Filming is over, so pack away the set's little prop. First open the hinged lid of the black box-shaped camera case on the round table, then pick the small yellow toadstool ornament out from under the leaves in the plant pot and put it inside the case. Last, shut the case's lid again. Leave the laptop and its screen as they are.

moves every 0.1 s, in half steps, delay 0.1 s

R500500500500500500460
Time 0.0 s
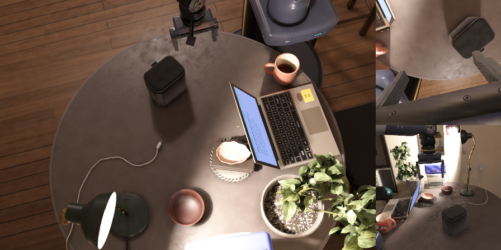C569 R485779424499600500403499477110e550704477

R484514507493496496460
R459536518484490492460
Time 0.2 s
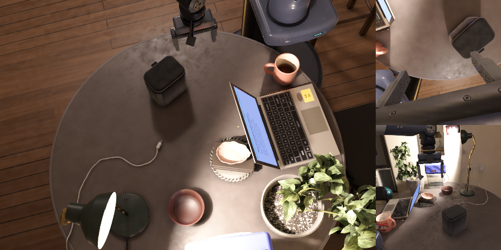C569 R484779424500600499403499476100e550704477

R440554528476486488460
R433560530473484488460
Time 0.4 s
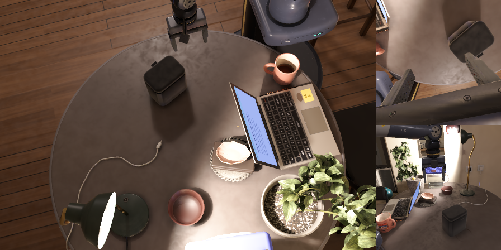C569 R479784427504600492404502472082e547705477

R432560532472482487460
R430560530472482487460
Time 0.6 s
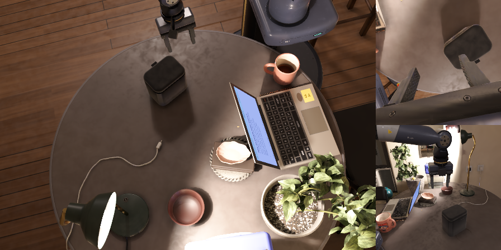C569 R473789430508598485406503467069e540707478

R432560532472484487460
R433558530472484487460
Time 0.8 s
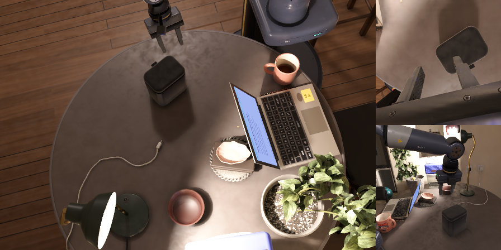C569 R465796433515596475408504460051e531711478

R432558532472482487460
R432558532472482487467
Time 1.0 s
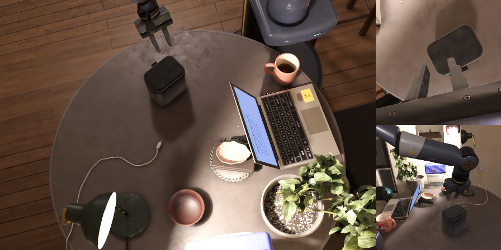C569 R458803437522591466411505454033e520717479

R433558533472484487500
R432558535472484487500
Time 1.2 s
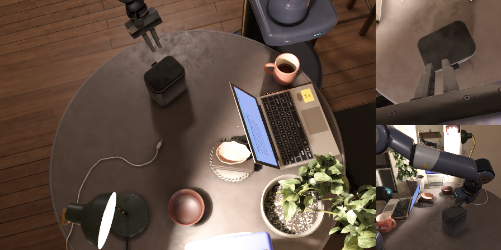C569 R448811441532584457416504446010e509726481

R437552531473484488500
R443550528476486488500
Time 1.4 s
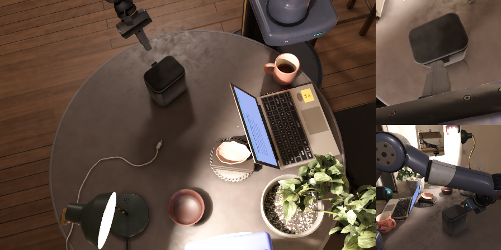C569 R441818445539578451420502440000e499737484

R462534520484490492500
R485514508
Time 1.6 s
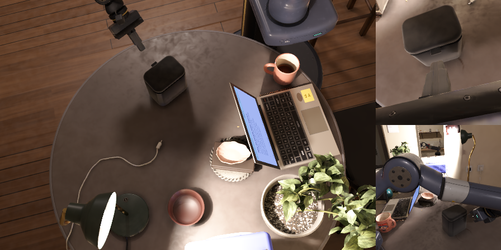C569 R436822447544573447422501437000e490751487

hold
hold
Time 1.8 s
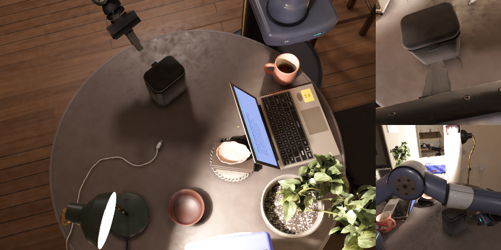C569 R434824449546570446424500435000e487756488

hold
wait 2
R504498498
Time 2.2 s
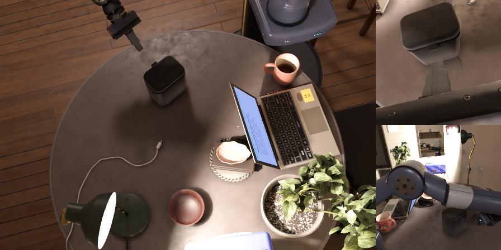C569 R434824449546571446423500436000e488756488

hold
hold
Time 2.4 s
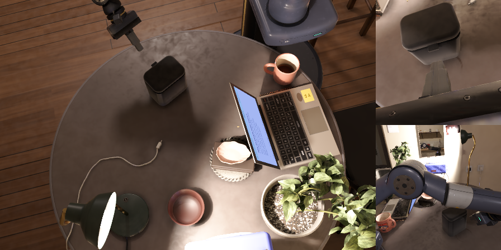C569 R434824448546571446423500436000e488756488

R504502498
R517524488
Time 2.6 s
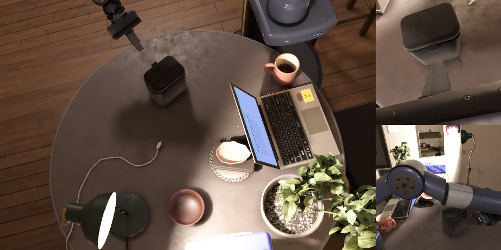C569 R434824448546571446423500436000e488755488

R529548477
R534558471
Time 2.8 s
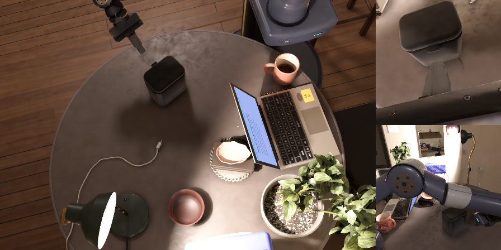C569 R435826447546571446423500436000e488755487

R534556471
R532548472
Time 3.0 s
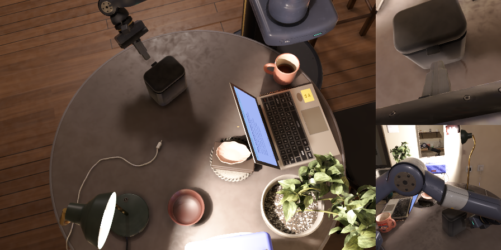C569 R440834443546570446424500436000e488754485

R525534474
R517506483
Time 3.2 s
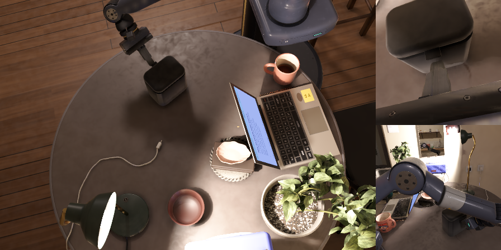C569 R443839441546570446424500436000e489754483

R509478492
R507456495
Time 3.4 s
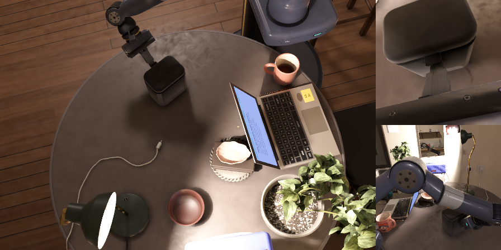C569 R444840439546571446424500435000e489754482

R506444492
R512436486
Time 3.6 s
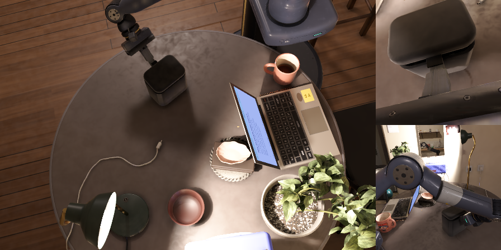C569 R445834438546571446423500436000e491751482

R518436481
R526438472
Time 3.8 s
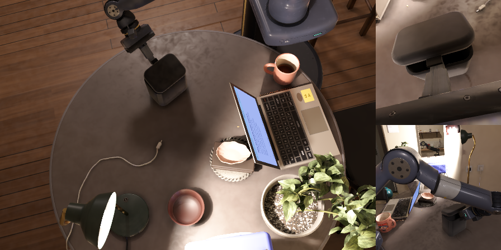C569 R446828437546571446423500436000e493747482

R531442466
R535448461
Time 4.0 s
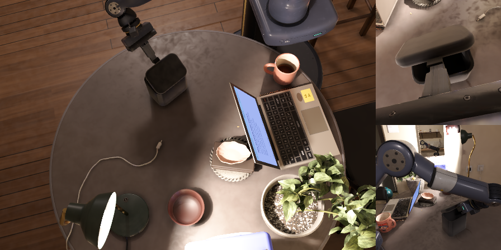C569 R449820433546571446423500436000e496742481

R537454458
R541464454
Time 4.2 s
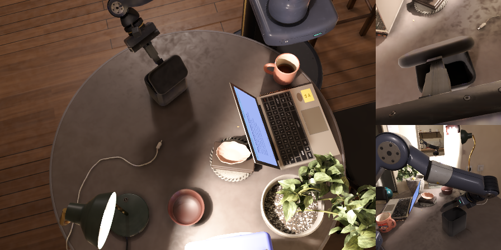C569 R452816430546571446423500436000e500737479

R544474451
R543482452
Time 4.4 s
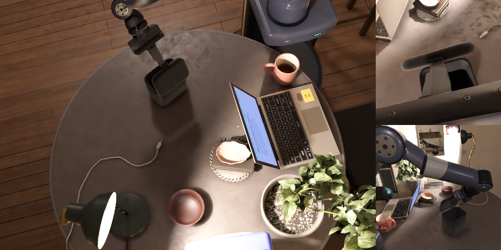C569 R457811424546571446423500436000e503733477

R536490460
R522496477
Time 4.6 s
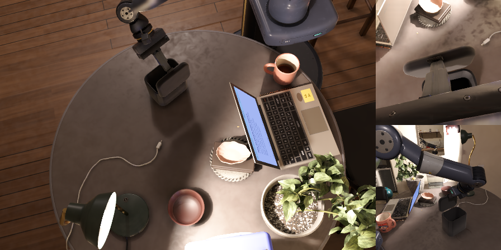C569 R461810418546571446423500436000e507730474

hold
hold
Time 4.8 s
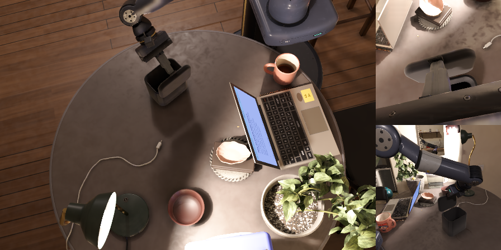C569 R463809417546571446423500436000e508729473

hold
hold
R506466499500502500540
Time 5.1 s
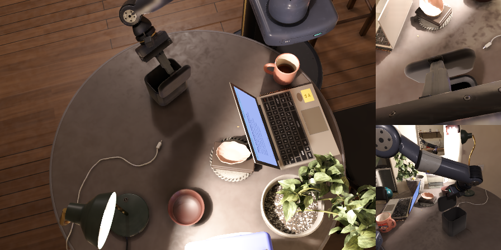C569 R463809417546571446423500436000e508729473

R512438495500502500540
R536442473502504501540
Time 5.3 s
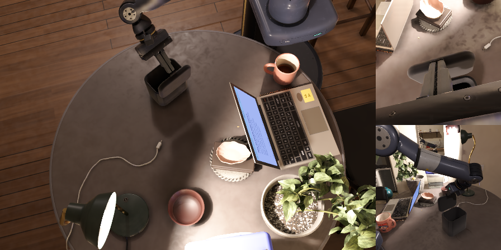C569 R463805416545571445423500436006e509728474

R558466449502506501539
R572482435503506503500
